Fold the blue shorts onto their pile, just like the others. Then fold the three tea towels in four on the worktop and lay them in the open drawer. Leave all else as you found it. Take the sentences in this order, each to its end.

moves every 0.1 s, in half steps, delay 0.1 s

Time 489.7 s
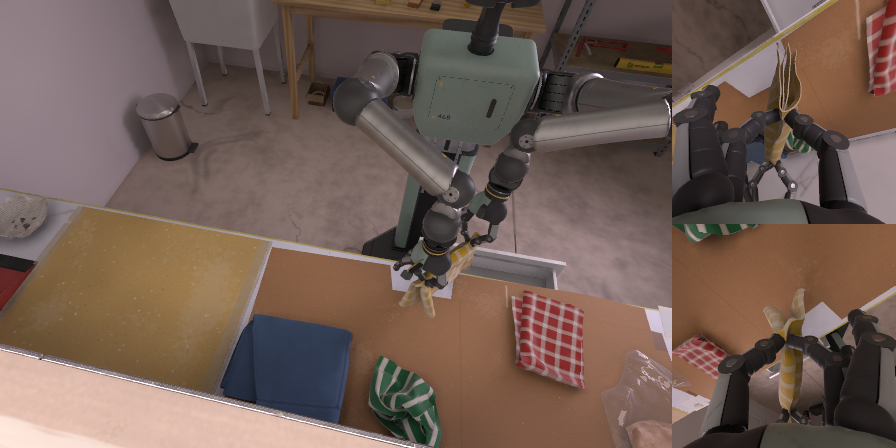C553 R559728380504600500433503575000t500492643i523577645m500509642r477578645e512638438 L593728410481596479569498427000t500509644i523423645m500491646r477423645e673628416

R502498537499522498500e479492513 L523498508499520498500
R504498536499520496500e476500509 L521498506499520498500
R504498534501520496500 L521498506499520498500
R504498534501522496500 L518498505499520498500
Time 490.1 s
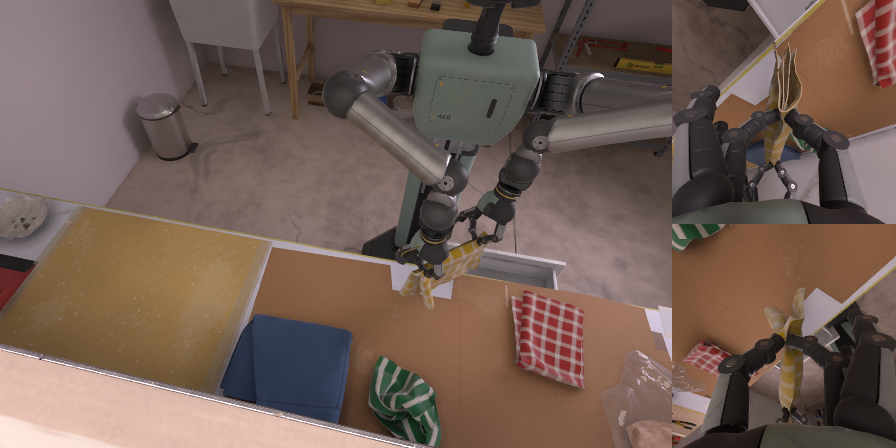C553 R560728388506600499448504586000t500492643i523577645m500509642r477578645e505636441 L599728412479596482554496416000t500509644i523423645m500491646r477423645e683629418

R506498536499522496500 L518500505499520498500
R507498538499520496500 L518500505499520496500
R509498537499520496500 L520498505497520497500
R507500540499522498500 L520498505498520499500
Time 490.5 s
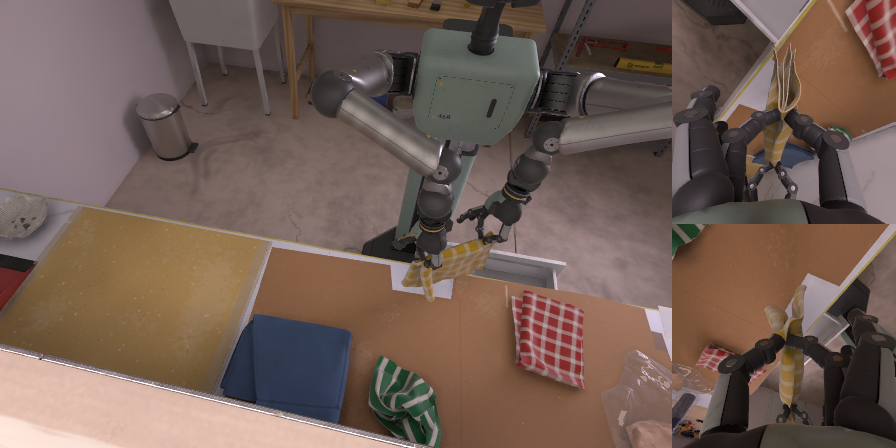C553 R561728394509600497461506592000t500492643i523577645m500509642r477578645e500637443 L603728412478596485542495410000t500509644i523423645m500491646r477423645e687630419

R507500540499522498500 L518498505499520498500
R507500540501520496500 L518498505499520496500
R508498541501520496500 L518498503499520496500
R507498538499520496500 L514500504499520498500
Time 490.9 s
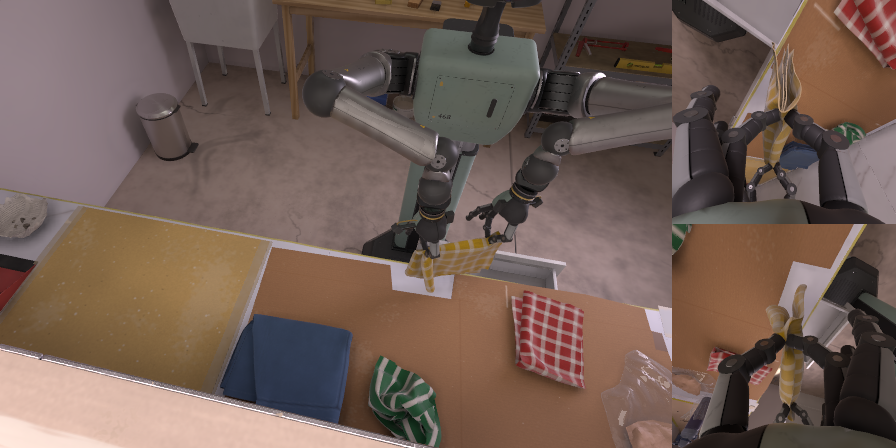C553 R563728402510599495477507597000t500492643i523577645m500509642r477578645e495639445 L607728413478597487528493404000t500509644i523423645m500491646r477423645e692632421

R505498524 L509500504499512498500
R503498510500504500500 L503498503
hold
hold
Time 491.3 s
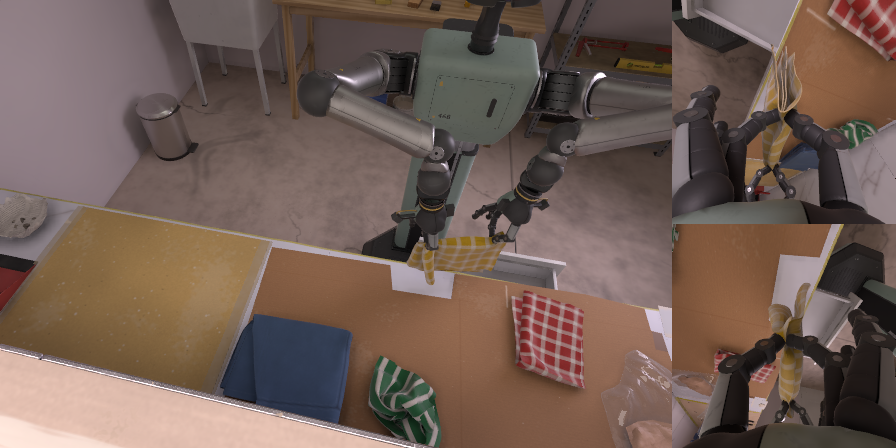C553 R564728407511599494487508599000t500492643i523577645m500509642r477578645e493640446 L609728413478597489519493402000t500509644i523423645m500491646r477423645e695633422

hold
R499498502
hold
hold
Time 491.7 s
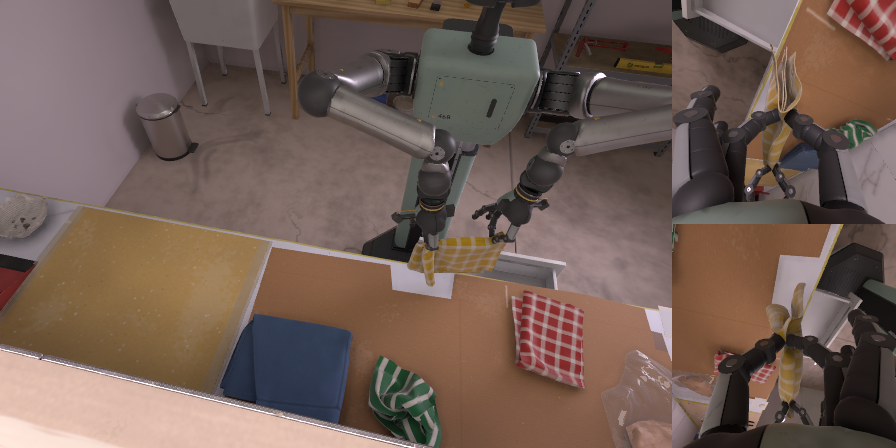C553 R564728407511599494487507599000t500492643i523577645m500509642r477578645e493639446 L609728413478597489519493402000t500509644i523423645m500491646r477423645e695633422

hold
R503500518499510498500 L506500505498510501500e506498507
R506500536499518496500 L512500505498518499500
R512498547499520496500 L514498506499520496500
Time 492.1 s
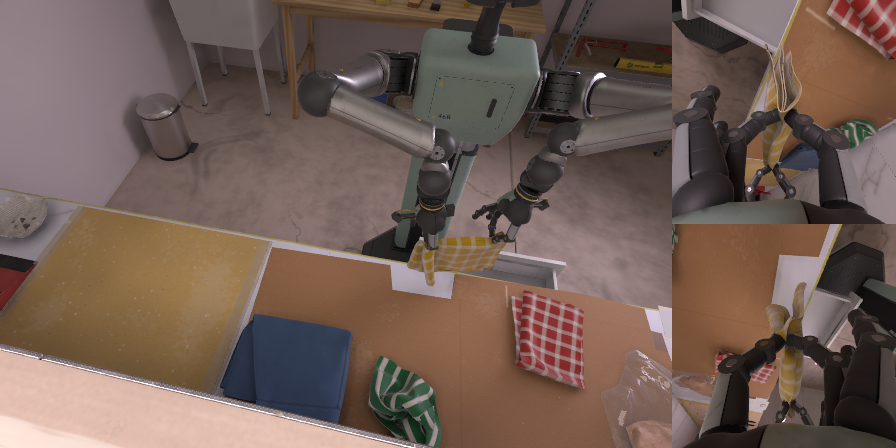C553 R564728408511599494489508599000t500492643i523577645m500509642r477578645e492640447 L610728413477597489516492402000t500509644i523423645m500491646r477423645e695632423

R514498548499522496500 L513498509499520496500
R514502548501522496500e495500504 L512500507499520498500
R517502549501522496500 L512500505501522498500
R519502551501522498500 L512502505501522496500
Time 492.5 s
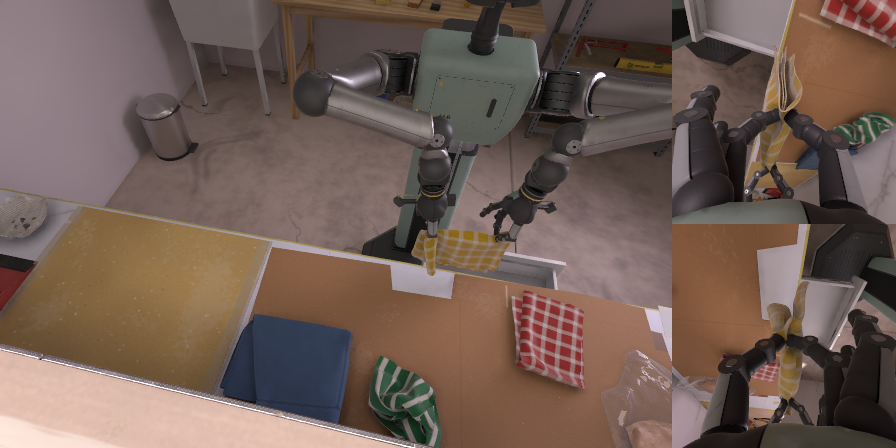C553 R567728418513599491506508599000t500492643i523577645m500509642r477578645e490640448 L613728414478597491501491400000t500509644i523423645m500491646r477423645e698633425

R519504551501520498500 L510502507499520496500
R518504549499520496500 L510502507499520496500
R517504545499522496500 L510502507501520496500
R516506539501522496500 L509504508501520496500
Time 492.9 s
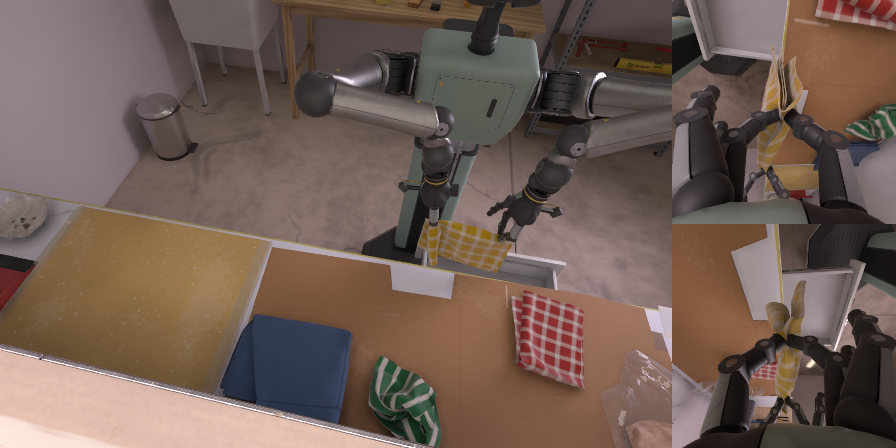C553 R572730429514598488524508597000t500492643i523577645m500509642r477578645e492640446 L615729415480598495482492402000t500509644i523423645m500491646r477423645e700634425

R513508531501520498500 L508506506499520496500
R509514524501516498500 L508506506499520496500
R508524519501512498500 L506508507501520498500
R505548515501508498500e510530485 L505516509501516498500
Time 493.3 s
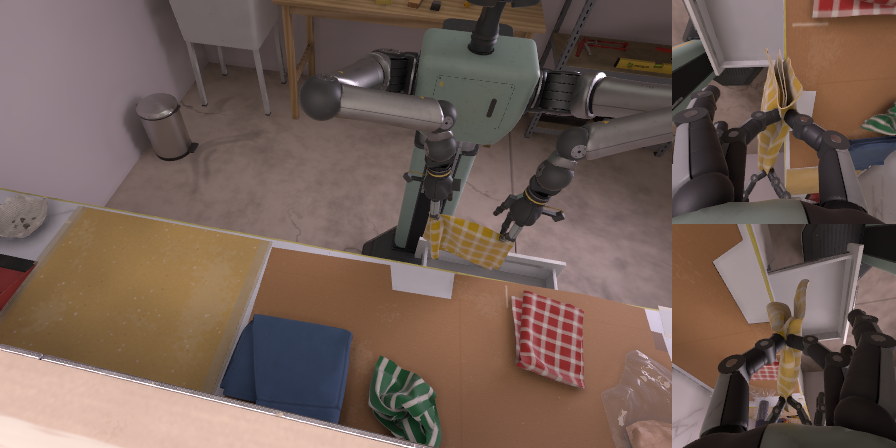C553 R575733435514598487538507592000t500492643i523577645m500509642r477578645e495643444 L617731416482598499467493406000t500509644i523423645m500491646r477423645e700635425

R503566512502502499500e511542480 L505526509499510498500e493506492
R499558504502498499500 L505546509501506498500
R496538495500494500500 L505560509t500487494m500519491
R489522476498492501500m500475487 L502556506500496500500t500485493m500522489
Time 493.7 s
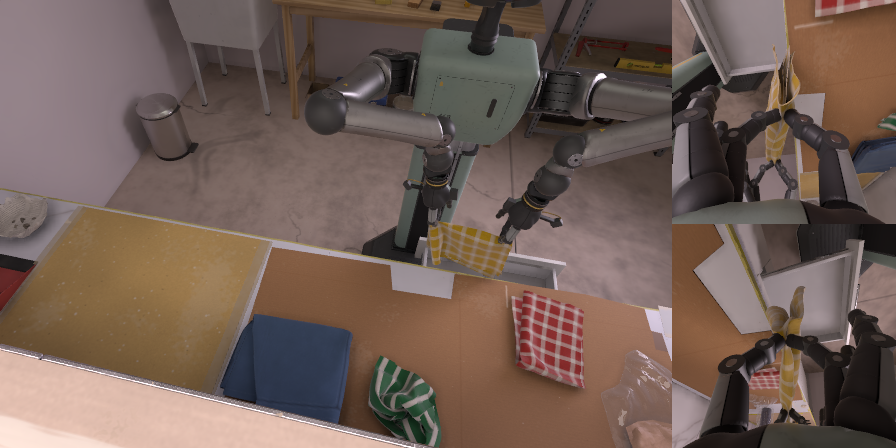C553 R576744437515598488539505592000t500492643i523577645m500509642r477578645e496649441 L618737418483599501460494408000t500509644i523423645m500491646r477423645e699637423

R485510455498490501500 L499538496498494501500t500483491m500526486
R482506439496490501500 L495522474498490501500t500481490m500529484
R480504431496490501500t500520489 L488512453496488501500t500486493i500501500m500521489r500501500
R481506435498490501500 L485506442496486501500t500490495m500515493e484504488
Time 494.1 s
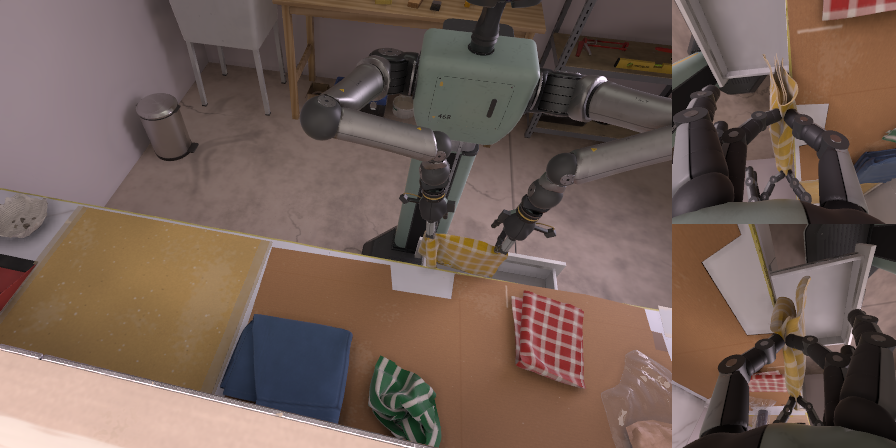C553 R573747425515598487532507594000t500492643i523577645m500509643r477578645e493653442 L618747414483599499466493406000t500508644i523423645m500491646r477423646e696643419

R481506443498492501500 L485506442497488503500e480504489
R483508451500494500500 L487508450498492501500i500499500r500499500e484504488
R487508456500496500500 L490508457500494500500t500488495m500517492e480506487
R489508462500496500500 L491508463502494499500t500486494m500521490
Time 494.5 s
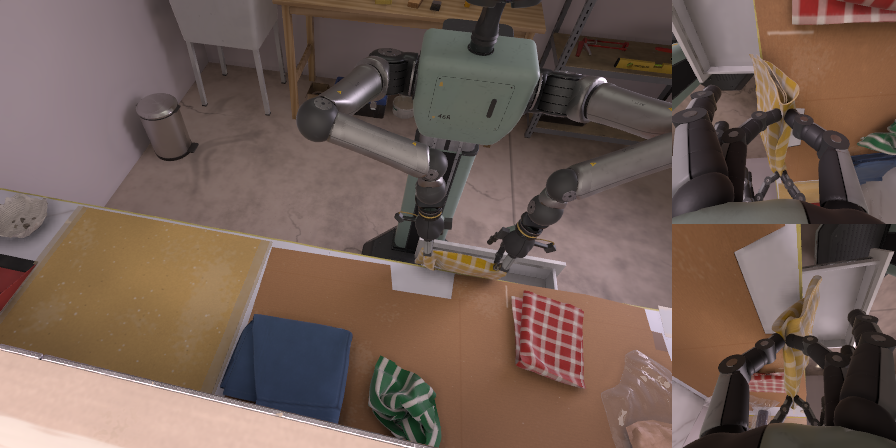C553 R569749414515598488527507596000t500492643i523577645m500509643r477578645e492654442 L615749403482598497472492404000t500509644i523423645m500491646r477423646e693644417

R489508464500496500500 L492510467t500484492m500524487
R490508467502496499500e507498496 L491508469500496500500t500482491m500527485
R490508472e509500495 L492508473500496500500t500480489m500530482
R490506474500498500500 L493508477502496499500t500478487m500533479
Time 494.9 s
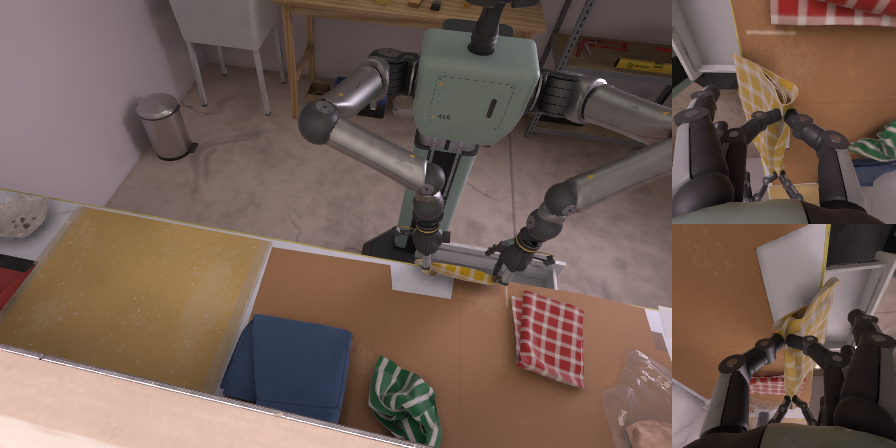C553 R567751405516598490524506597000t500492643i523577645m500509643r477578645e493655441 L613751394482598497476493403000t500508644i523422645m500491646r477422646e690645414

R491506478 L494506479
R492506481500498500500 L494504481500498500500
R494504485 L495504485500498500500
R496504487500498500500 L497504488
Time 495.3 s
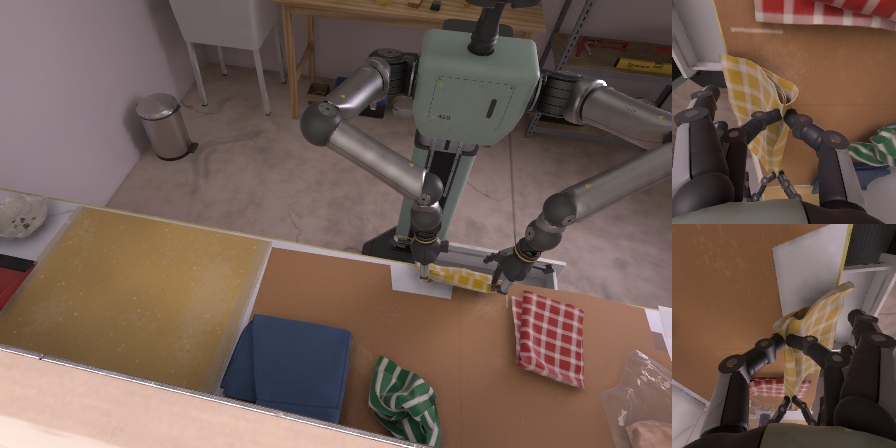C553 R566753399516598491522506597000t500492643i523577645m500509643r477578645e494656441 L611753389482598498478494403000t500508644i523423645m500491646r477422646e687647413

R497502490 L497504490500498500500
R497500497
R498500501500500500500 L500498500
Lt500480489m500530482
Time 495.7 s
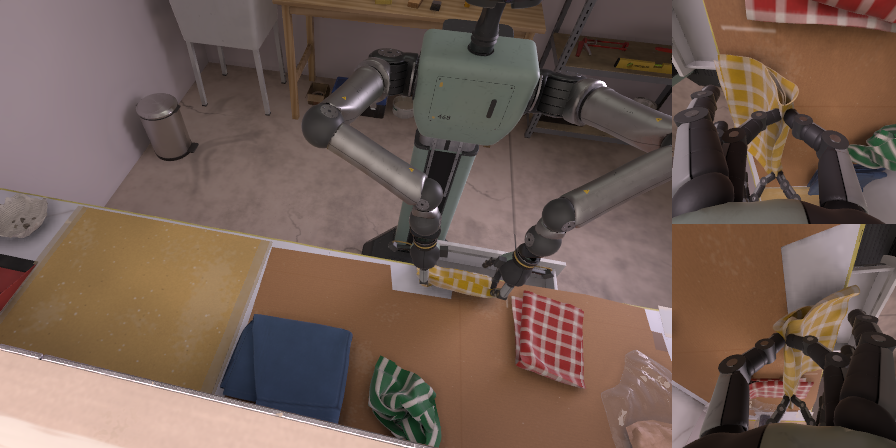C553 R565754397516598491521505598000t500492643i523577645m500509643r477578645e495657440 L611754387482598499479495402000t500508644i523423645m500491646r477423646e686647412

Lt500484491i500501500m500525486
Lt500489495i500502501m500518492r500501500
Lt500490495i500501500m500516493
R496502495502500499500 L498502494
R494508485 L495508485502500499500i500499499
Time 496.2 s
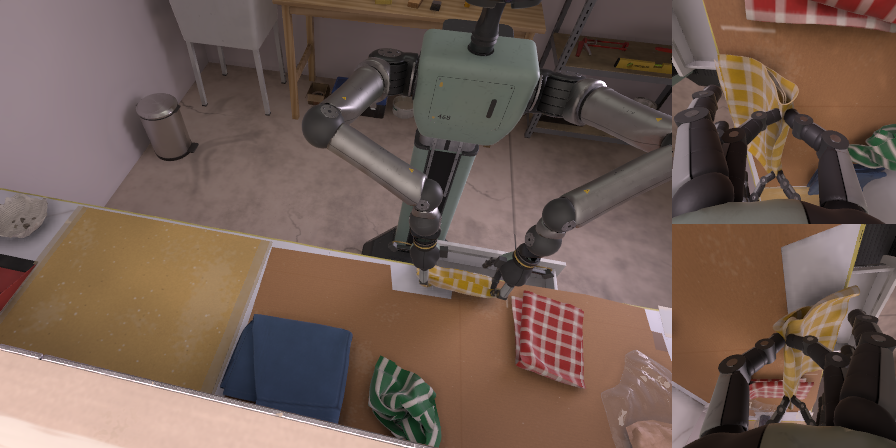C553 R565754396516598491521505598000t500492643i523577645m500509643r477578645e495657440 L611754386482598498479495402000t500509644i523424646m500491646r477424646e686647412

R492516473504500501500 L494518473505500496500t500490495r500499500
R491522463506500500500 L493524462505500496500t500487494m500519491
R490526459506500500500 L493526460506500498500t500485492i500499500m500522488
R489528462506500500500 L493526460506500498500t500483491m500526486
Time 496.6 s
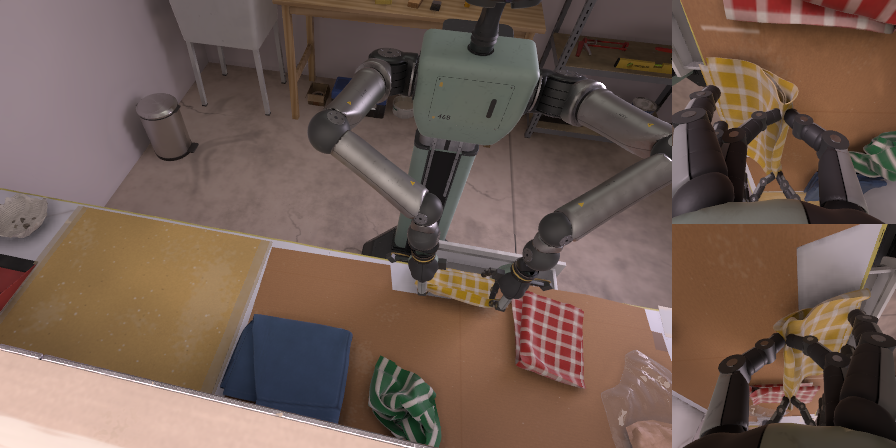C553 R564758389516599496521501598000t500492643i523577645m500509643r477578645e498659438 L609758379484599502479498402000t500509644i523423645m500491646r477422646e681650409

R489526464506500500500 L493526462505500496500t500481490m500529484e461534482
R489528464504500501500 L492528465505500496500t500479488m500531481
R489530464506500500500 L492530465505500496500t500478487m500533479
R490530465506500500500 L494532464505500496500
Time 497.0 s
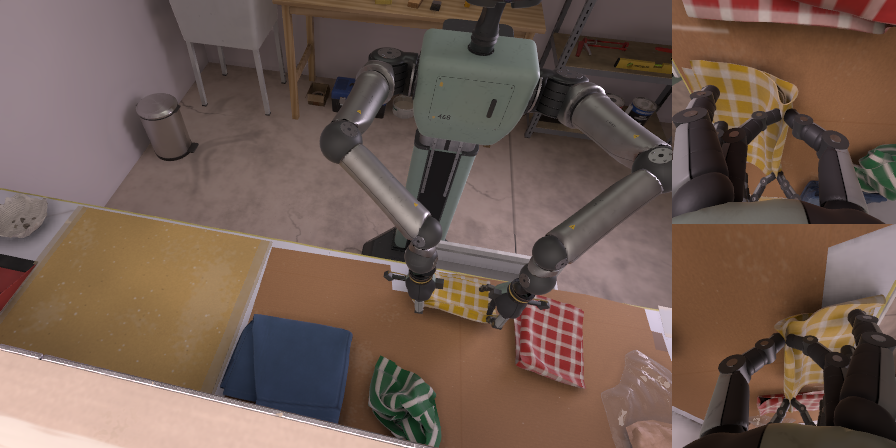C553 R562765381516599500521496598000t500492643i523577645m500509643r477578645e505663434 L607765371485599507479504402000t500508644i523422645m500491646r477423646e673656406

R490532465506500500500 L494534464505500496500
R489532468506500500500 L494532466507500496500
R491526476506500500500t500521489 L497524474505500496500
R494518485 L499516484
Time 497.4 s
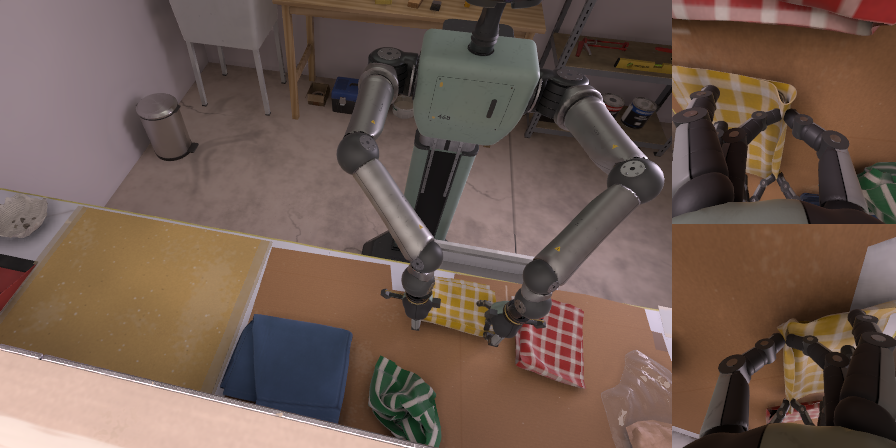C553 R560772373516598506521490597000t500492643i523577645m500509643r477578645e515669431 L605772363488598512479510403000t500508644i523422645m500491646r477423646e661662403

R496508495 L501508496499500498500
Rt500521488m500474486 L502500501
hold
hold
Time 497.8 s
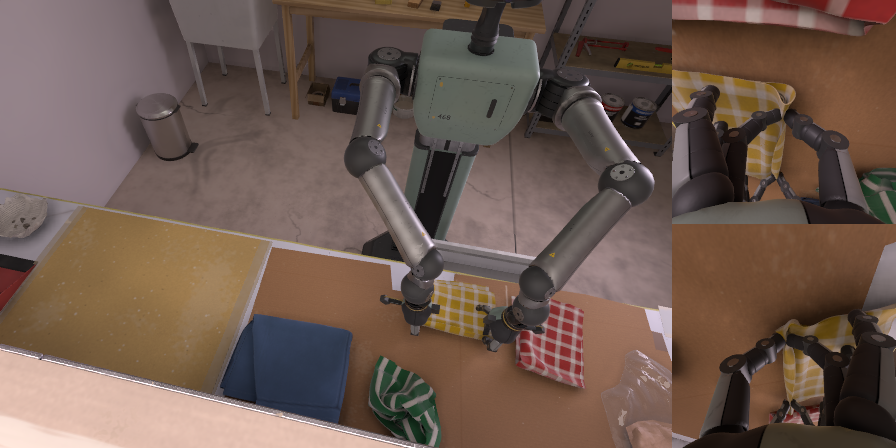C553 R560774371516598507521490597000t500493644i523577645m500509643r477578645e519671429 L605773361489599513479510403000t500508644i523422645m500491646r477423646e657664403

R496498501i500501500 L502500499t500479488m500532480r500500499
R496498499t500513492i500507497m500481491r500506497 Lt500486492i500494497m500523487r500493496
R496498499t500498499i500514492m500497500r500516491 L502500499t500501498i500484491m500505496r500486492
R498498499t500487501i500517490m500509503r500518489 L501498498t500512501i500481489m500491501r500481489
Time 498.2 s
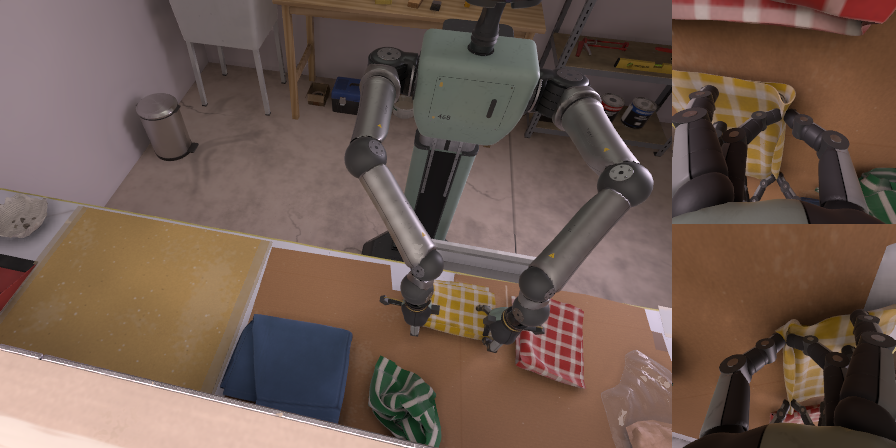C553 R559774371516598507521490597000t500491644i523584642m500509643r477584642e520671429 L605774361489599513479510403001t500509644i523416642m500491645r477417642e657665403

R497496497t500486501i500516489m500512504r500516489 L501498496t500513501i500484489m500488501r500483489
R499496496t500486501i500513490m500513503r500512491 L499498496t500514501i500489491m500487502r500487490
R499496496t500493500m500506501 L498498499t500507501i500495496m500494501
R499498498t500498500m500501500 L498496499t500502500i500493494
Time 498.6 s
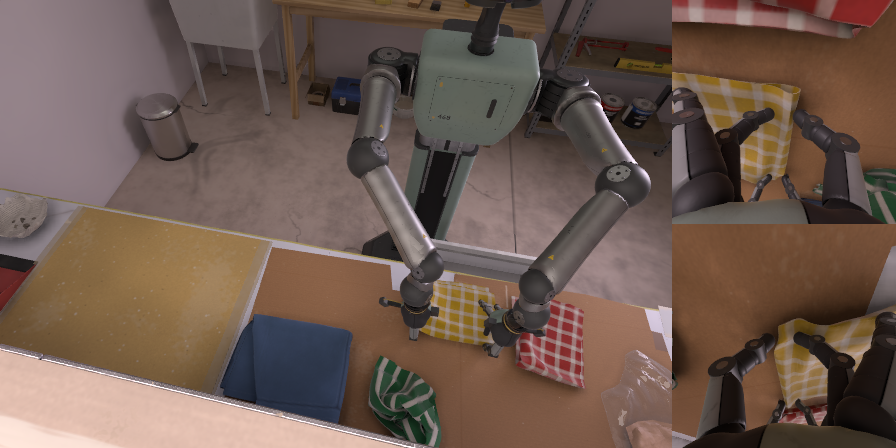C553 R559774369516598507521490597025t500478645i523601631m500521647r477602630e521672429 L605774359489599513479510403026t500522645i523402634m500479647r477399630e656665403

R500498500 L499496498
R498498501 L499498498i500497497m500501500
hold
hold
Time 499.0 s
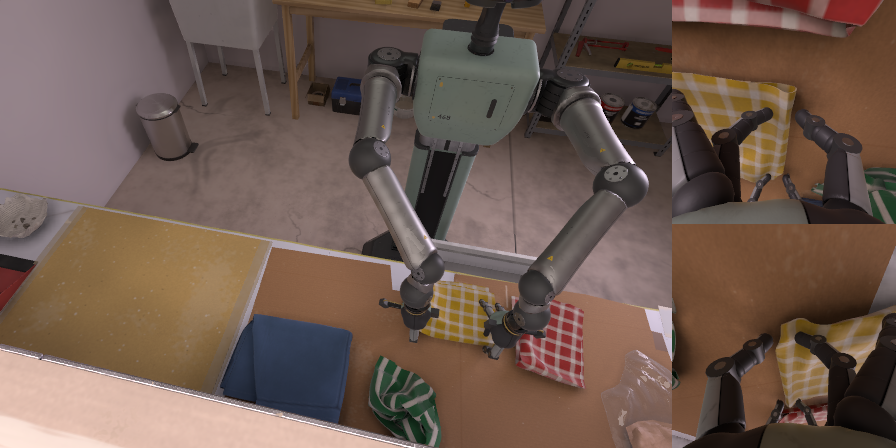C553 R559773368516598507521490597025t500478645i523602629m500520647r477603629e522672429 L605774358489599513479510403025t500522645i523398629m500480647r477397629e655665403

hold
R499490502 L501494502
R498478499 L500488500
R497468497498500501500 L500484500
R497462497496500501500 L500480500498500501500
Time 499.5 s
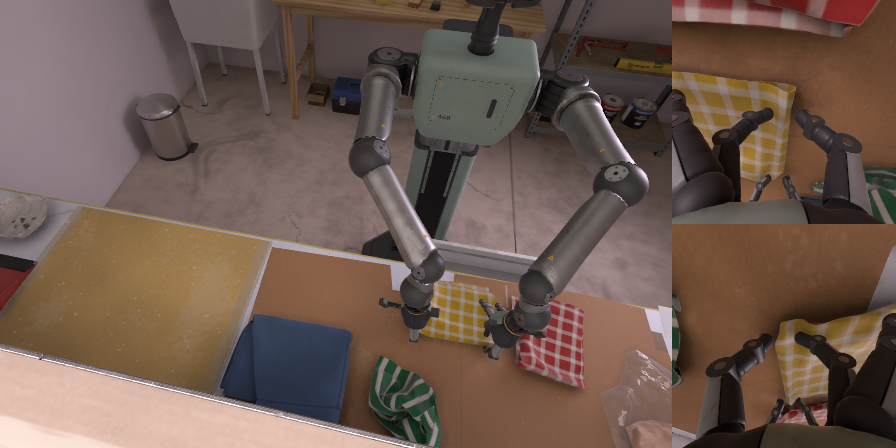C553 R559771368516598507521490597024t500478645i523602629m500520647r477603629e522671429 L605773358489599513479510403025t500522645i523398629m500480647r477397629e655665403

R495460497496500501500 L499476498
R494460495494498502500 L501474498498500501500
R494466493492492502500 L501472498496500501500
R492468494488484503500 L499468496
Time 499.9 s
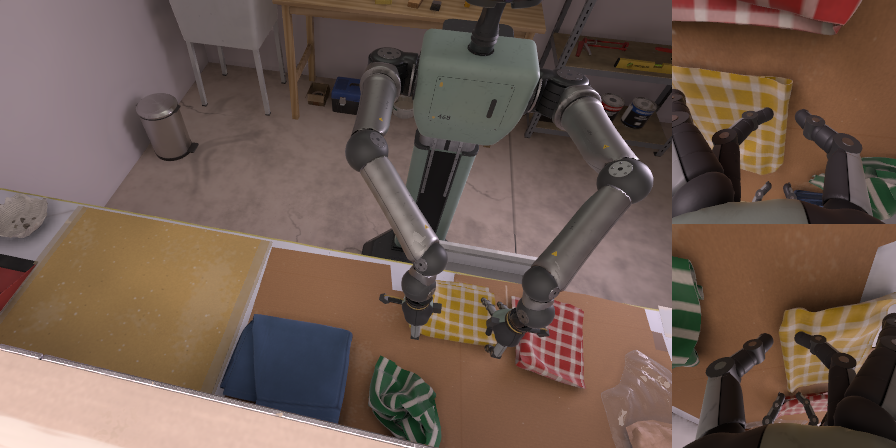C553 R558763366515599504520493598024t500478645i523602629m500520647r477603629e520665429 L605768357488599512479509403025t500522645i523398629m500480647r477397629e656662403

R493470496487480504500 L497468497496502499500
R491472496487480504500 L497472497494504500500
R487476498487482504500 L499474496492504502500
R487476498487482504500 L499474496492506502500
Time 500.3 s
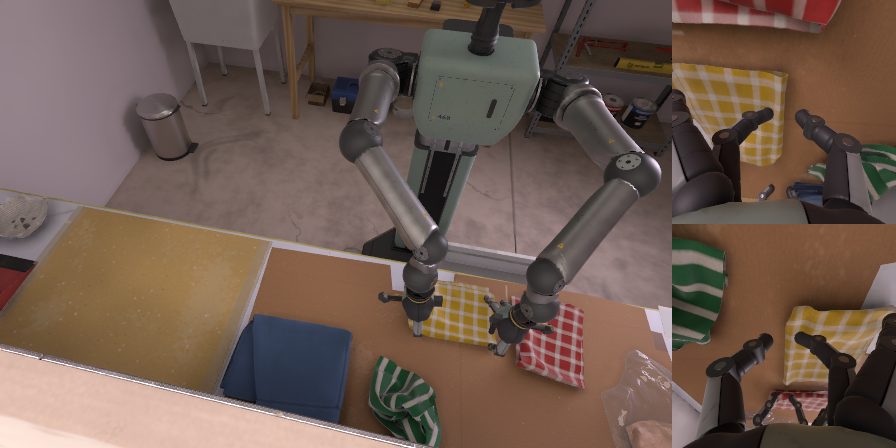C553 R556757364512599496507503600024t500478645i523602629m500520647r477603629e516659431 L605762356488599508477505403025t500522645i523398629m500480647r477397629e658658404

R487478498487480504500 L499474496492508500500
R487482498487480506500e492478507 L498476499492508500500
R485484498487480504500 L498476499490508501500
R486486496487480504500 L497476497490506501500
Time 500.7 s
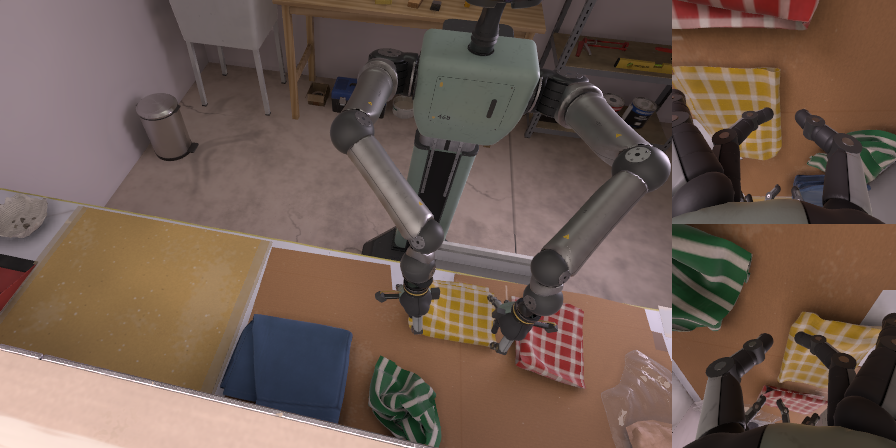C553 R553753363509599488492513599024t500478645i523602629m500520647r477603629e511654433 L604757354488599503472499404025t500522645i523398629m500480647r477397629e660654404

R484490496488482503500 L497478497492506500500
R484492496488480503500 L498478499492508500500
R484496496487480506500 L497478497490508501500
R482496495488480508500 L497478497490508503500
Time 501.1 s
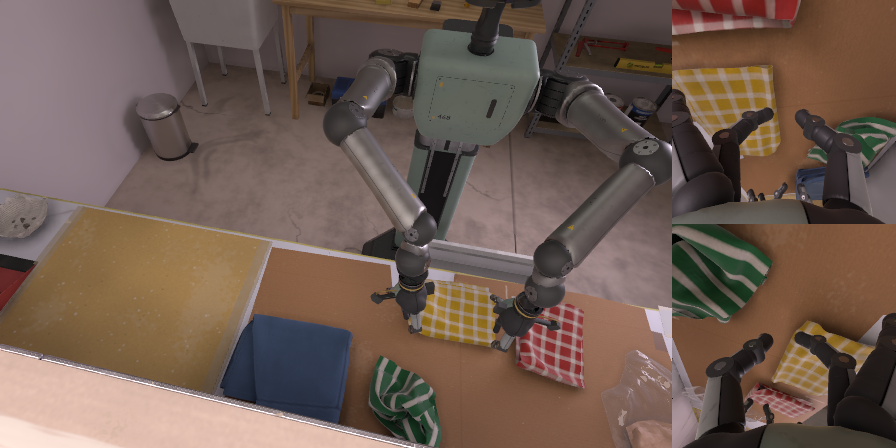C553 R549751361509597479475523594024t500478645i523602629m500520647r477603629e506650436 L604752353487599495466491406025t500522645i523398629m500480647r477397629e664649406

R482498495490480507500 L496480499492508502500
R481498493492480507500 L496480499492506500500
R477500492492480509500 L496482499492506500500
R475500493490480509500 L495482497490508501500
